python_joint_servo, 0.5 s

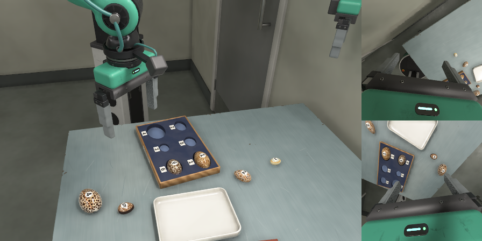R joints -5 106 -33 124 84 -49 39, 344 -503 1067, -1 2 -100, -13 -99 -2, 110. L joints 75 11 -82 73 -106 91 -118, 651 -14 1108, 0 0 -100, 0 -100 0, 110. Torso joints 861. Camera 682 -892 1412, -41 71 -58, 87 50 0
right.servo_j([-0.090, 1.858, -0.578, 2.160, 1.467, -0.856, 0.673])
right.gripper.move(0.110)
left.servo_j([1.304, 0.185, -1.425, 1.280, -1.850, 1.585, -2.067])
left.gripper.move(0.110)
torso.move(0.861)

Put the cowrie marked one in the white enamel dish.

right.servo_j([-0.014, 1.553, -0.569, 2.112, 1.262, -1.086, 0.973])
left.servo_j([1.308, 0.186, -1.428, 1.280, -1.846, 1.583, -2.067])
torso.move(0.860)
